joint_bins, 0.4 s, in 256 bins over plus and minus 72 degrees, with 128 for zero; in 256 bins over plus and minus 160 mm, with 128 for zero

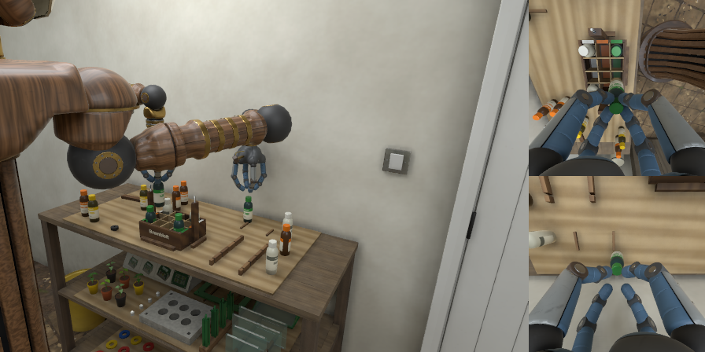R joints 30 97 -100 74 99 -82 -2, 821 -175 1011, 0 0 -100, 71 71 0, 31, tips 0 -25 179, 25 0 178, 0 25 179, -25 0 178. L joints 32 101 -86 124 -79 87 -43, 509 26 1098, 0 0 -100, -71 -71 0, 19, tips 0 18 178, 19 -1 179, 0 -21 178, -20 0 179. Torso joints 325. Base. Camera -371 -839 1497, 85 42 -30, 46 -89 5

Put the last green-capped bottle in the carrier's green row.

127 124 126 127 125 131 128 46 128 127 128 128 128 128 128 129 128 127 128 128 127 125 122 129 123 126 129 6 128 128 128 128 128 128 128 128 128 128 128 128 126 128 128 128
